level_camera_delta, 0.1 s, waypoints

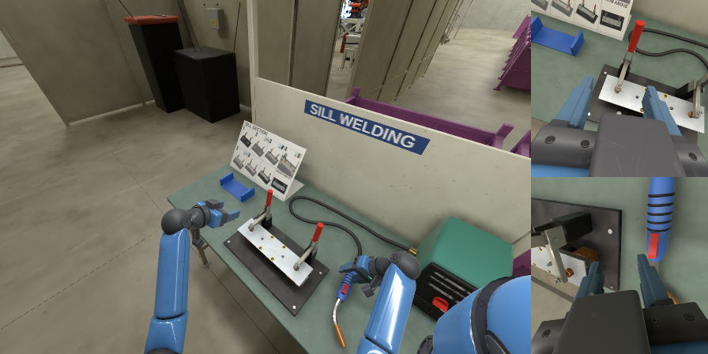R 305 768 339, -39 88 28, 75 48 -45, 46. L -134 584 490, 46 57 68, 83 0 -56, 66. Base. Camera 913, 0 66 75, 100 0 0

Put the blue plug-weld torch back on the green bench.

R497498499501500501500 L500500500499500500500 B500500500
